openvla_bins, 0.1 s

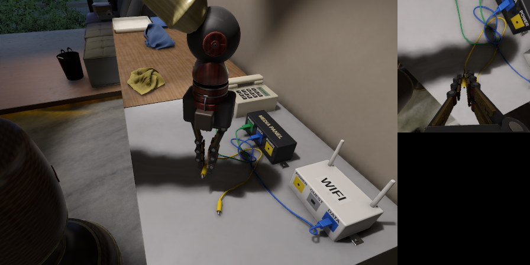R 17 68 524, -2 78 63, 96 18 -19, 9. Camera 1175, 1 -78 -63

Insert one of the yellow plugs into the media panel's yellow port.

131 125 127 130 116 119 1
